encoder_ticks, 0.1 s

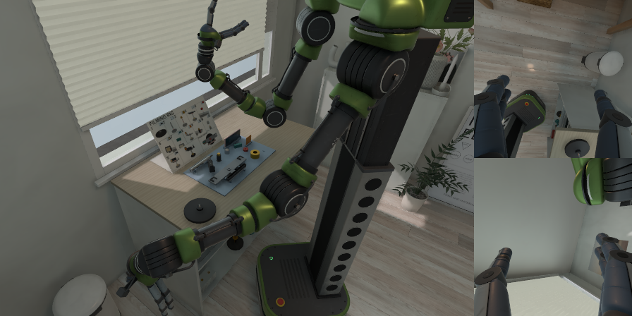R joints 4 13 117 -3 55 23, 386 -264 1607, -68 -13 72, -68 -25 -69, 126, tips 0 -75 146, 12 74 147, -12 74 147. L joints 26 31 62 38 -71 109, 671 437 1020, 9 3 -100, 79 -61 6, 126, tips 0 75 145, 12 -74 147, -12 -74 147. Torso joints 823. Base. Camera 465 862 1803, -7 -79 -60, -100 9 1
2099,2192,3382,2008,2676,2305,126,0,-75,146,12,74,147,-12,74,147,2346,2400,2748,2485,1244,3285,126,0,75,145,12,-74,147,-12,-74,147,823,0,0,2048

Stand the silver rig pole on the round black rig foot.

2051,2060,3346,2042,2585,2319,126,0,-75,146,12,74,147,-12,74,147,2346,2400,2748,2485,1244,3285,126,0,75,145,12,-74,147,-12,-74,147,823,0,0,2048
